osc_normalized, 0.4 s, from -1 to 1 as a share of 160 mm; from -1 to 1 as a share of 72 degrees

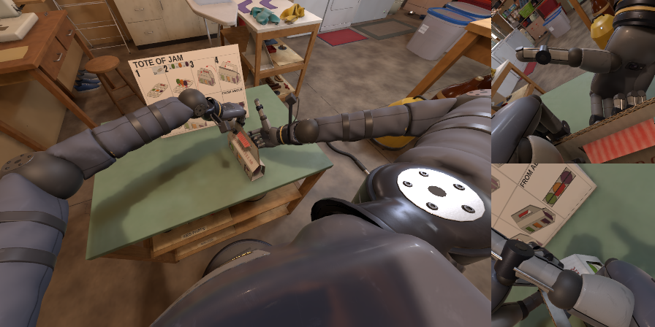R 464 -203 118, 29 94 -19, 68 -34 -65, 10, tips 123 19 42, 21 46 123, 6 40 64, -10 37 59, -21 38 55. L 510 -213 117, 4 -17 -98, -23 96 -17, 0, tips 13 -34 123, 20 -45 124, 4 -49 124, -11 -53 121, -27 -49 110. Base. Head -28 57. Camera 112 -32 561, 48 -25 -84, -46 -89 0

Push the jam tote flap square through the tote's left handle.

[-0.005, 0.057, 0.016, 0.000, 0.000, 0.000, 0.81, 0.000, 0.000, 0.000, 0.000, 0.000, 0.000, 0.000, 0.000, 0.000, 0.000, 0.000, 0.000, 0.000, 0.000, 0.000, 0.000, 0.000, 0.000, 0.000, 0.000, 0.000, 1.00, 0.015, -0.002, 0.006, 0.000, 0.000, 0.000, 0.000, 0.011, -0.006, 0.001, 0.007, -0.007, 0.000, 0.000, 0.000, 0.000, 0.000, 0.000, 0.000, 0.000]
